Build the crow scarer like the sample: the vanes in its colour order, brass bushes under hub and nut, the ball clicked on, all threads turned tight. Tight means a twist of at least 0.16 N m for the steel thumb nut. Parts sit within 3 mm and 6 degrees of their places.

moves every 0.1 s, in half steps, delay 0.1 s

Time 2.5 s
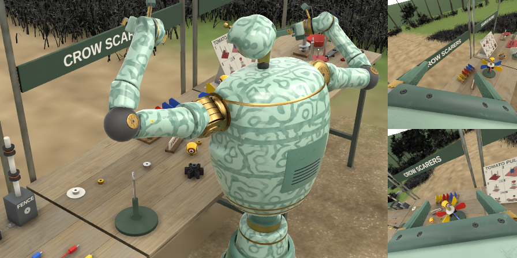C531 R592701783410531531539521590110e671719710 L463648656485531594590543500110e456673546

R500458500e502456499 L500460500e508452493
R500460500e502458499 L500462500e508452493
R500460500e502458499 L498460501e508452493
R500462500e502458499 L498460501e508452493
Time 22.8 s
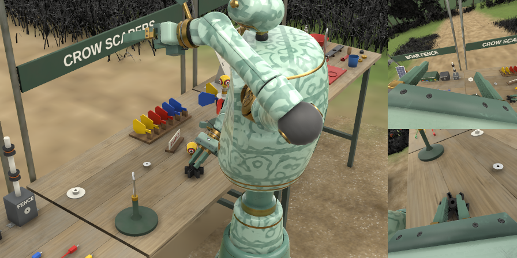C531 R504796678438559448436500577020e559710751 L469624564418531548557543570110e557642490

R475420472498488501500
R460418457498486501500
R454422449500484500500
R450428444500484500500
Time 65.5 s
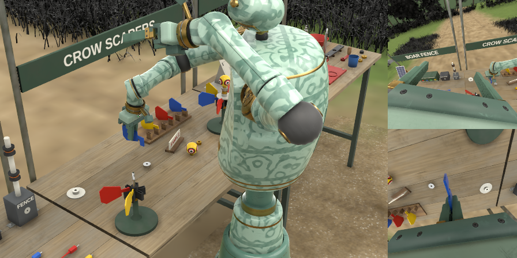C531 R448757662485598512438500422003e493704717 L468624564418531548557543570110e557641490

R479508394501500502500
R481514393
R485520400
R490522415
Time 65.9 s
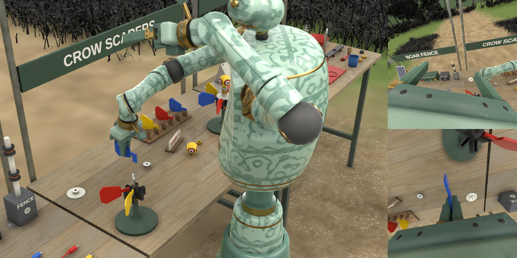C531 R443759638485598513438501422003e486704695 L468624564418531548557543570110e557641490

R495518441
R499512469
hold
hold
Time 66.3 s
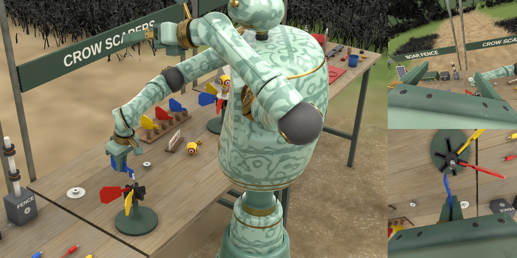C531 R442763624484598513438500422003e486705680 L468624564418531548557543570110e557641490

hold
hold
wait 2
R502500501
hold
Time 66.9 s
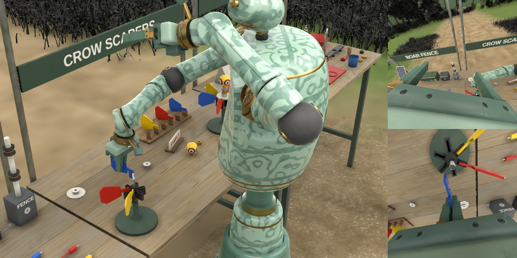C531 R442763624484598512438500422003e486705681 L468624564418531548557543570110e557641490

R501500502
hold
hold
R497502490502500501500
R495504483504502501500
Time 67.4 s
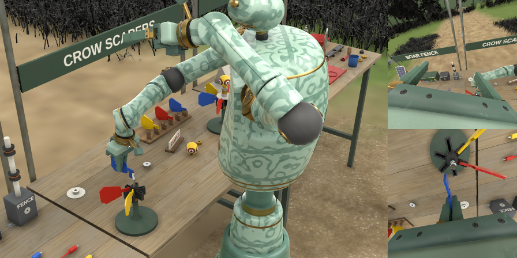C531 R442763624484598513438500422003e486705680 L468624564418531548557543570110e557641490

R494504481504502501500
R493506483504500501500
R495508491506500507500
R498510499508500512500
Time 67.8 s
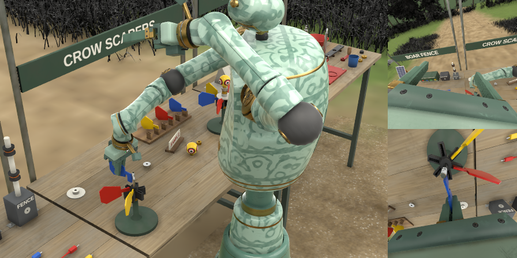C531 R440765621484597516437502422003e486705674 L468624564418531548557543570110e557641490

R500512500507500508500
R502512499
R503512497497500497500
R503510497491500492500
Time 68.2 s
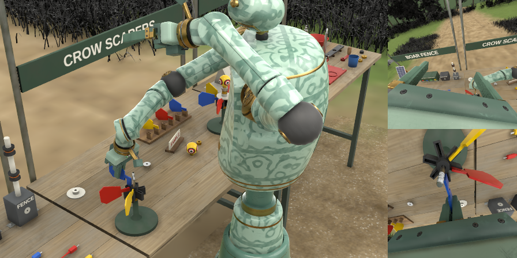C531 R440767620479596520437502422003e487706672 L469624564418531548557543570110e557641490

R502512501491500490500
R499516502491500490500
R499514502
R501510502500500500500
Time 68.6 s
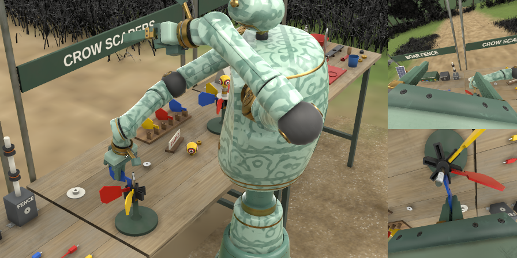C531 R440769620486598513437501422003e487706673 L469624564418531548557543570110e557641490

hold
hold
R501490504502500499500
R502472508501500498500
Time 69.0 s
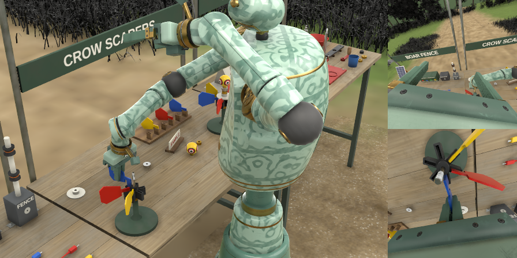C531 R440769620487598512437502422003e487706674 L469624564418531548557543570110e557641490

R507466517
R514474525
R510486520
hold
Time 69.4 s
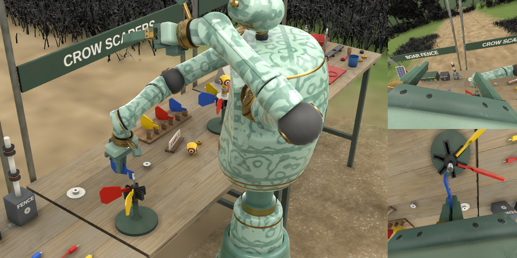C531 R442763624488598512438502422003e486705678 L469624564418531548557543570110e557641490

hold
hold
R499502490501500504500
R495504483504500505500
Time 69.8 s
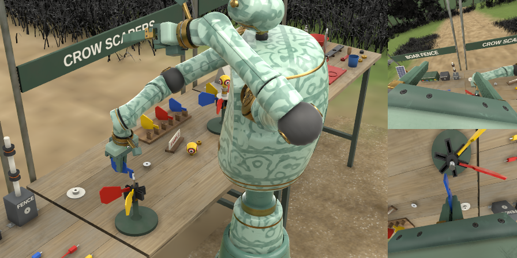C531 R442763624488598513437502422003e486705679 L468624564418531548557543570110e557641490

R494506479504500505500
R494506481504498507500
R495508491507498510500
R498510499508500512500
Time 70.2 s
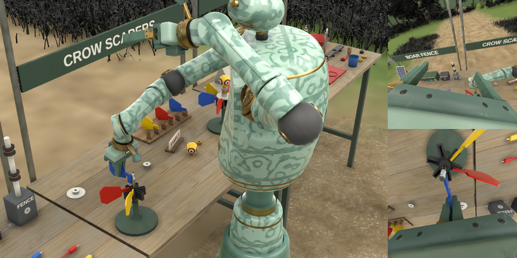C531 R440765620483597516438502422003e486705674 L468624564418531548557543570110e557641490

R501512502
R502514499
R503512497497500497500
R503512497494500493500
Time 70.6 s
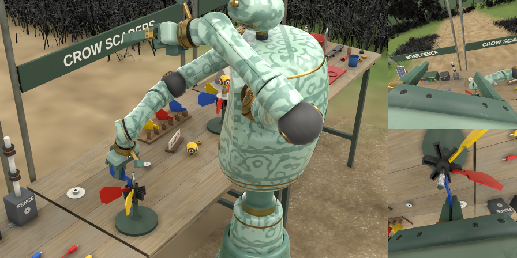C531 R440768620479596518438501422003e487706672 L468624564418531548557543570110e557641490

R504516499493500490500
R502520499492500488500
R502516499494500493500
hold
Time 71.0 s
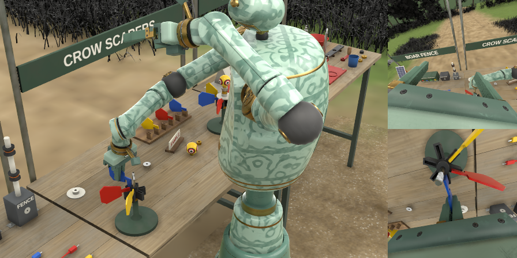C531 R440769620487598512438501422003e487707673 L469624564418531548557543570110e557641490

R502512499
hold
R502508499
R502492501502500501500
R506476505502500499500
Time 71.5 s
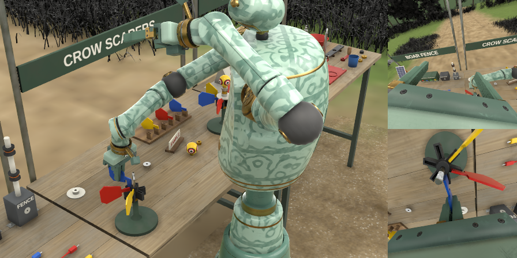C531 R440769620487598511438501422003e487707673 L469624564418531548557543570110e557641490

R511468516499500498500
R514474525
R510486520
hold
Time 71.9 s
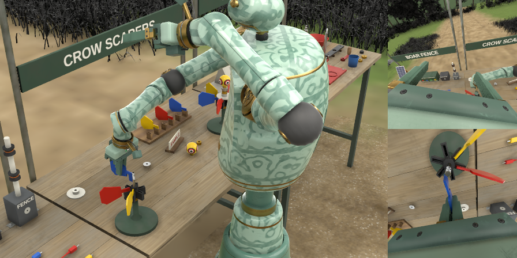C531 R442764623487598512438501422003e486706678 L469624564418531548557543570110e557641490

hold
hold
R495500491502498501500
R489502482504496505500
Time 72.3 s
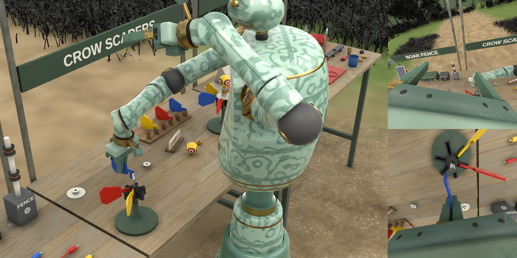C531 R442764623487598512438502422003e486706679 L468624564418531548557543570110e557641490

R487504479504496507500
R490504480506496507500
R493506492507498510500
R496510499508500514500
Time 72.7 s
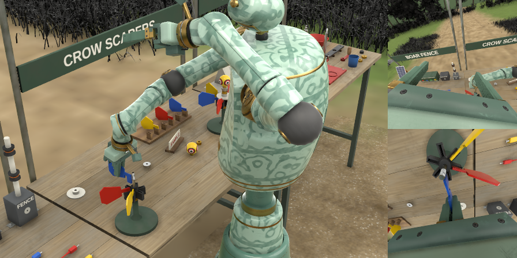C531 R440765619483597515440502420003e486705673 L468624564418531548557543570110e557641490

R500512500
R502512499
R504512499499500496500
R504512499496500493500
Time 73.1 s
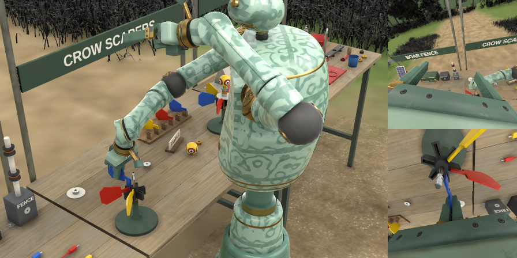C531 R439767619477596519440502420003e487706671 L469624564418531548557543570110e557641490

R502516499491500490500
R501520502490500488500
hold
hold
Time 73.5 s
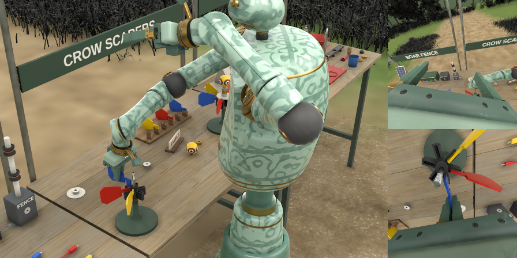C531 R439769619485598513440501420003e487706672 L469624564418531548557543570110e557641490

hold
hold
R503494503502500499500
R504476507499500498500
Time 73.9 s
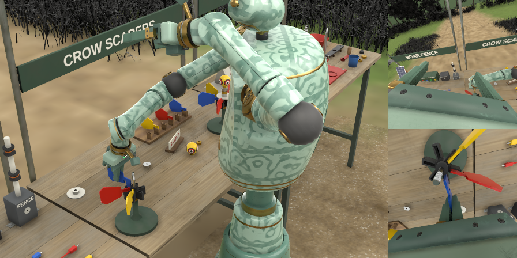C531 R440769619486598513440502420003e487707672 L469624564418531548557543570110e557641490

R507468517
R512474526
R509486518
hold
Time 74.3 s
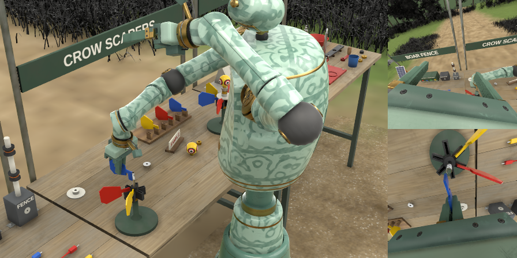C531 R441764623486598512440501420003e486706678 L469624564418531548557543570110e557641490

hold
hold
R497502488503502503500
R494506481507502508500
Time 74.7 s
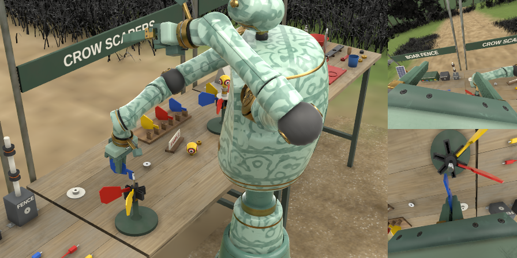C531 R441764623486598513440502420003e486706678 L468624564418531548557543570110e557641490

R494508485510502512500
R496510495510502514500
R500512500
R502512501
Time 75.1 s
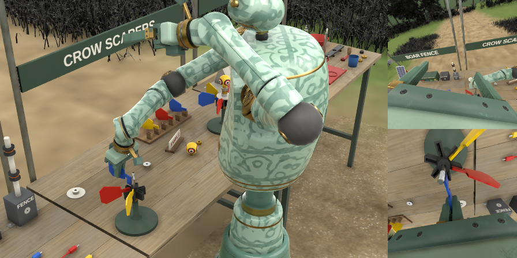C531 R440766620479596519439502421003e487706673 L468624563418531548557543570110e557641490

R504512499497498497500
R503512497494500493500
R500514500491500490500
R500516500491500490500
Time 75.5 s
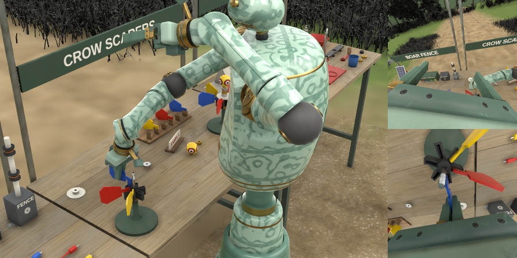C531 R440768620482597516439502421003e487707673 L469624564418531548557543570110e557641490

R500514500494500493500
hold
hold
R503490503502502499500
